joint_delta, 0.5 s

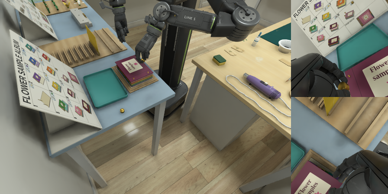R joints 102 22 -115 119 -99 50 28, 413 47 939, 27 78 -57, -18 -54 -82, 18, tips 13 24 105, 20 55 105, 5 55 105, -8 34 56, -18 33 50. L joints 45 66 -58 134 38 -77 65, 445 224 926, 0 0 -100, -100 0 0, 10, tips 13 -26 105, 20 -48 105, 5 -48 106, -9 -36 47, -18 -35 43. Torso joints 725. Base. Camera 845 656 1368, -45 -46 -77, -72 69 1

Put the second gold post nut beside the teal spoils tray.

R434469471437440471504501t500500500i500500499m500500500r500500500l499500500 L516497498332599669271490t501486496i499506497m500507496r500501500l500500501 B500500500
